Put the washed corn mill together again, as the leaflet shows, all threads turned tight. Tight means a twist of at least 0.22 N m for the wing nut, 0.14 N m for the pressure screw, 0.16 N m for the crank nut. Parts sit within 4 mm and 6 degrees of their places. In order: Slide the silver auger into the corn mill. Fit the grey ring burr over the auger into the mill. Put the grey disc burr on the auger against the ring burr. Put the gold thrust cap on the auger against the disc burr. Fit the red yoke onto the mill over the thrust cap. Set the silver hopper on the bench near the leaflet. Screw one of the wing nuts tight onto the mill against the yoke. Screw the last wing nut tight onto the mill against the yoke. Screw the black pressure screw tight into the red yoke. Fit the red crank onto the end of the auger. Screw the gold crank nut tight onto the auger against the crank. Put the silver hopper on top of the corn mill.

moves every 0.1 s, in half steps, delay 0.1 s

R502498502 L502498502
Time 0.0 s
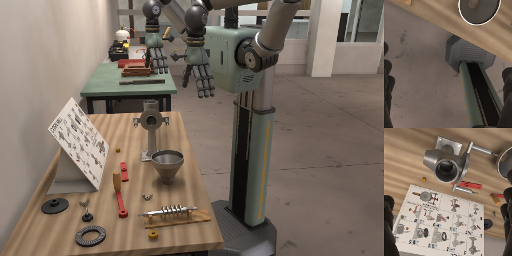C520 R459564613500600500550500413126t500425645i523574647m500574647r477574647e453481689 L503568541500600501449499586126t500576645i523426647m500426647r477426647e578484532

R494500511498498500500 L500504498501496504500t500496500i500504500m500504500r500504500
R482502522494494501500 L499514492504492511500t500493500i500507500m500507500r500507500
R464504537486488502500 L496528485507484519500t500490500i500510500m500510500r500510500
R447506554477482505500 L493540481512476528500t500489500i500510500m500510500r500510500
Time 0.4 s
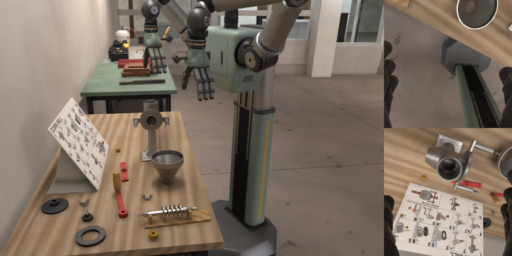C520 R456564616500600497553497415126t500425645i523574647m500574647r477574647e452482693 L503571540494600503446494584122t500571645i523432647m500431647r477431647e581486530

R432510570469474507500e476554642 L489548478517470533500t500490500i500511500m500511500r500511500
R425512579462468510500e485576664 L490554476523464534500t500492500i500511500m500511500r500511500
R420512585459462516500e495602673 L490556474527458533500t500494500i500511500m500511500r500511500
R420510585458460520500e511622662 L488554474530456531500t500495500i500511500m500511500r500511500
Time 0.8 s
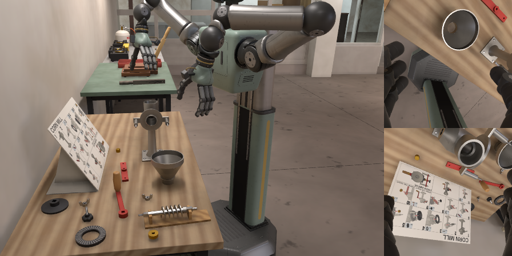C520 R441566631497596472569482430126t500425645i523574647m500574647r477574647e447494723 L500582534469594514431468565098t500560646i523445647m500445647r477445647e595508518

R418508586460460524500 L486556472534454526500t500494500i500511500m500511500r500511500
R420506585463460529500 L486554472537454520500t500493499i500511500m500511500r500511500
R415504588465460533500 L487554470540454514500t500491499i500504500m500504500r500504500
R413506590468462534500 L487552470542454506500t500490500i500505500m500505500r500505500
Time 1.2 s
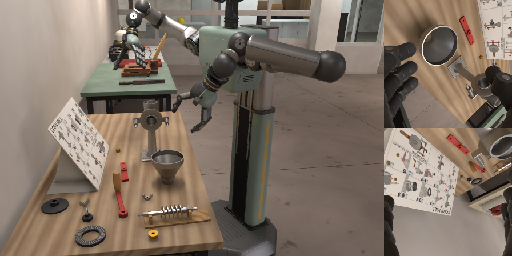C520 R423568649493582443590481461126t500425645i523574647m500574647r477574647e452523755 L496594528447582523423443526079t500554645i523457647m500457647r477457647e606543513

R418506586473468532500 L487550468542452501500t500490500
R430506572480474527500 L487550466541452494500t500499500i500502500m500502500r500502500e507526507
R447506556487482520500 L487546466538452488500t500489499i500508499m500508499r500508499e500486498
R462502539492488513500 L487544464537450482500t500500499i500501500m500501500r500501500e490452488
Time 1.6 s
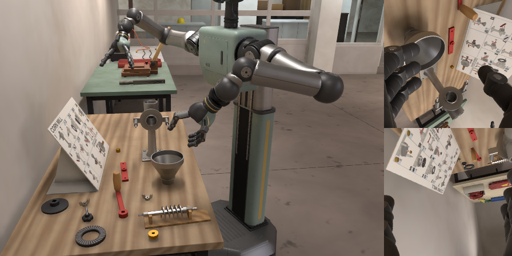C520 R406570666492568427599496485126t500425645i523574647m500574647r477574647e462547766 L493605521439575527420443479068t500546645i523460647m500460647r477460647e609560515

R476500523497494508500 L489538464533452481500t500497500
L495530469527458480500t500498500e470370487
L496526473521464479500t500498500
L494528473520462477500
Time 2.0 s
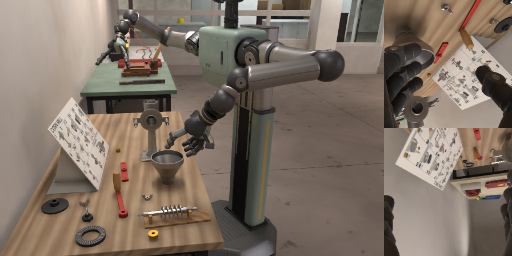C520 R402570670492566425599500489126t500425645i523574647m500574647r477574647e463549767 L490614513443578525427465442063t500542645i523461647m500461647r477461647e605542513

L491530468520454473500
R502498500 L491530464519450467500
L492532462518448464500
L494532463514446464500
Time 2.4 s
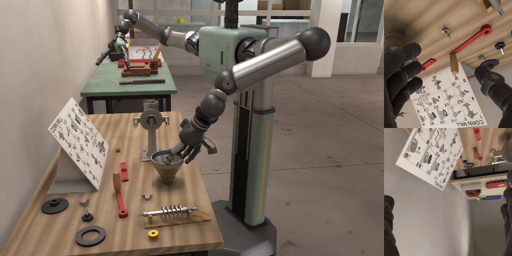C520 R402570670491566425599500489126t500425645i523574647m500574647r477574647e463549767 L489621505454587519447490416062t500541645i523461647m500461647r477461647e591525510

L498530463508448465500
L498532463504448462500
L497536465502448462500
L499540469498448463500
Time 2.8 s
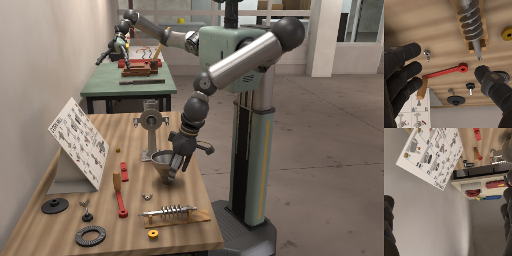C520 R402570670491566425599500489126t500425645i523574647m500574647r477574647e463549767 L488629497474596510483506402062t500541645i523461647m500461647r477461647e571518510

L500544474493452465500
L501548482492460470500
L501548492495472479500
L502542498498484488500
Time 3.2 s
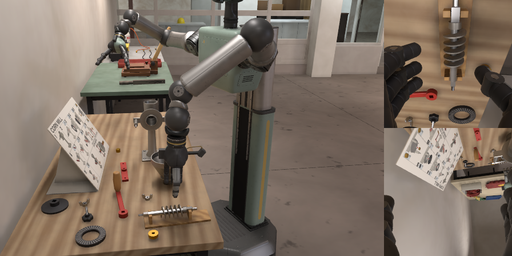C520 R401570670492566425599500489126t500425645i523574647m500574647r477574647e463549767 L488639492497600501517502401062t500541645i523461647m500461647r477461647e550519512

L502536500
L504524501
hold
L502500500
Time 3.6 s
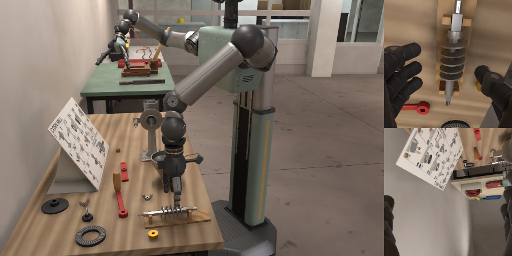C520 R402570670492566425599500489126t500425645i523574647m500574647r477574647e463549767 L488646492501600501521501402062t500541645i523461647m500461647r477461647e543524512

hold
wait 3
R504496501 L504498499
hold
hold
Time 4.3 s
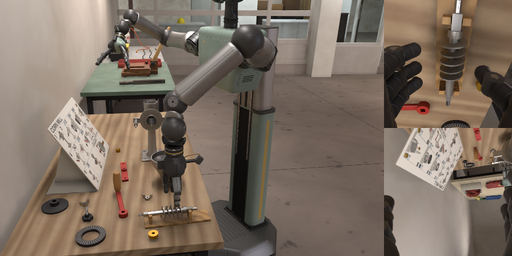C520 R402570670492566425599500489126t500425645i523574647m500574647r477574647e463549767 L488646492500600501521501402062t500541645i523461647m500461647r477461647e543524512

L502498500
hold
L502500500t500498500i500502500m500502500r500502500
L506510499t500499500i500501500m500501500r500501500
L509522495t500491499i500505499m500505499r500505499
L511538494t500498500i500502500m500502500r500502500e475508506
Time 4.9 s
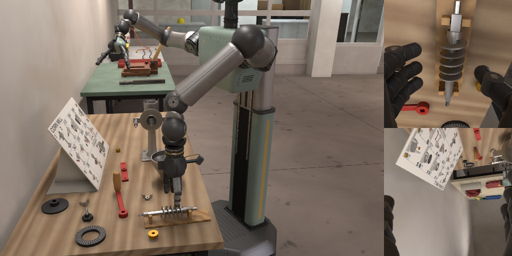C520 R402570670492566425599500489126t500425645i523574647m500574647r477574647e463549767 L488647491500600501521501402061t500541645i523462647m500462647r477462647e543525512

L511548494t500498500e446492522
L509542497t500489498i500506499m500506499r500506499e437488529
L506524501t500499500i500501500m500501500r500501500e456492522
L504508501498498502500e482498509
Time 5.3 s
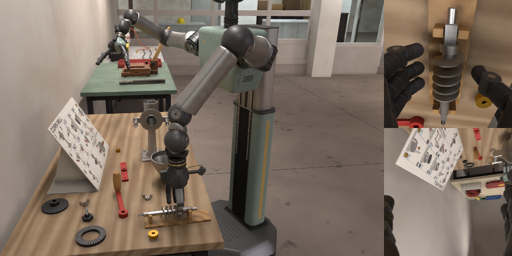C520 R402570670491566425599500489126t500425645i523574647m500574647r477574647e463549767 L490656490500600501521501402053t500536644i523465647m500465647r477465647e534524515

Lt500504501
L504498501
hold
L502496500
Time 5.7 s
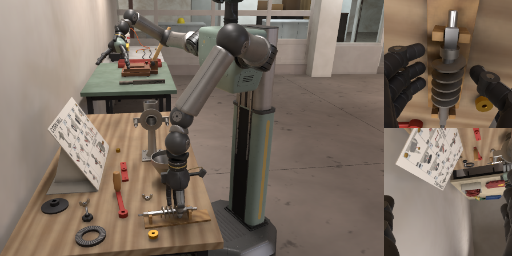C520 R402570670492566425599500489126t500425645i523574647m500574647r477574647e463549767 L491657490500600500522500402052t500536645i523466647m500466647r477466647e532524517

L502486500t500501500
L504478503e510490498
L504484503e509496497
hold
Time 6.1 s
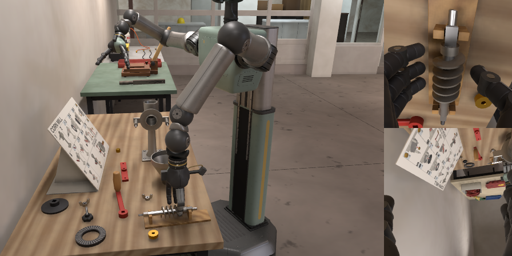C520 R402570670492566425599500489126t500425645i523574647m500574647r477574647e463549767 L491655490500600500522500402053t500536645i523466647m500466647r477465647e534522516

hold
Lt500498500i500502500m500502500r500502500
Lt500495500i500505500m500505500r500505500
R504498501
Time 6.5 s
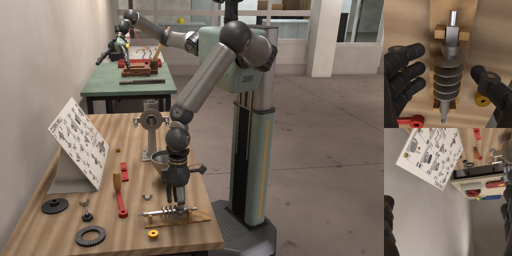C520 R402570670492566425599500489126t500425645i523574647m500574647r477574647e463549767 L491654491500600500522500402053t500536645i523466647m500466647r477466647e534522516

Lt500495500i500505500m500505500r500505500
Lt500495500i500505500m500505500r500505500
Lt500495500i500505500m500505500r500505500
Lt500495500i500505500m500505500r500505500
